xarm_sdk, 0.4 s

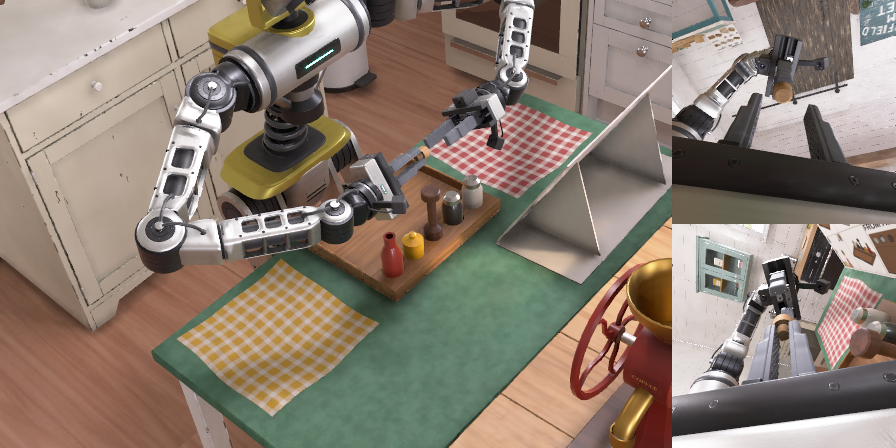R 371 -29 243, -1 100 0, 50 0 -86, 12. L 372 39 244, 1 -100 0, 86 1 50, 46. Base. Camera 1312 -1004 1320, -58 47 -67, 71 70 -12
right.set_servo_cartesian([370.6, -29.1, 243.0, -90.2, -30.2, 0.6])
right.set_gripper_position(94)
left.set_servo_cartesian([372.4, 39.2, 244.4, 89.9, 59.7, 0.6])
left.set_gripper_position(352)
base.move(0.0, 0.0, 0.0)

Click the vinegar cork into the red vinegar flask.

right.set_servo_cartesian([370.2, -29.7, 242.1, -90.1, -30.1, 0.6])
right.set_gripper_position(53)
left.set_servo_cartesian([372.0, 32.3, 243.6, 89.8, 59.7, 0.6])
base.move(-0.2, 0.0, 0.0)
